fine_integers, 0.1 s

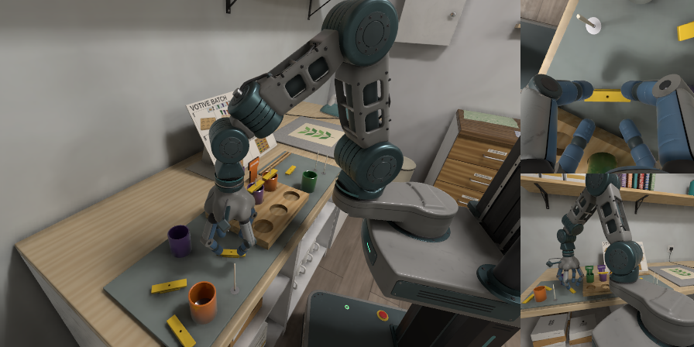R 505 165 65, -1 0 -100, 85 -53 0, 54, tips 0 -37 158, 36 0 158, 0 37 158, -36 0 158. Camera 357 580 520, 17 -84 -52, -97 -23 5
50452,16537,6544,-27500,-15148,83,5403,0,-3652,15774,3626,0,15763,0,3651,15756,-3635,0,15752

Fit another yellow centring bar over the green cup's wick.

50502,16446,5706,-27640,-14969,-30,5438,0,-3602,15786,3641,0,15762,0,3670,15785,-3679,0,15768
